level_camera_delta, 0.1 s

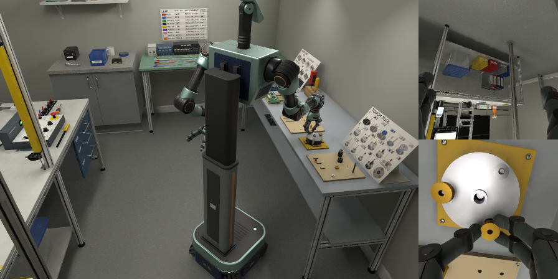R 669 1036 1718, 0 100 0, -95 0 -32, 12, tips 0 -15 144, 12 14 146, -12 14 146. L -103 1083 1639, -60 65 -47, 62 0 -79, 126, tips 0 75 145, 12 -74 147, -12 -74 147. Base. Camera 1964, 0 54 84, 100 1 0

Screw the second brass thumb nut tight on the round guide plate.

R500499499501560500488t500513494i500490497m500491497 B500500500
